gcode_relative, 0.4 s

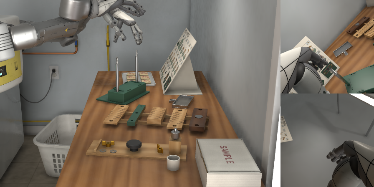R 633 57 411, 63 36 -69, 26 74 62, 104, tips 9 -10 133, 25 112 135, 6 113 135, -11 113 131. L 439 536 256, 0 0 -100, -100 0 0, 104, tips 9 10 133, 25 -112 135, 7 -113 135, -11 -113 131. Base. Camera 1147 -1362 639, -30 90 -31, 95 32 0

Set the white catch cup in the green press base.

T1 G91 G1 X7.5 Y-68.6 Z-54.7 A-3.4 B26.2 C-26.8 S103.7
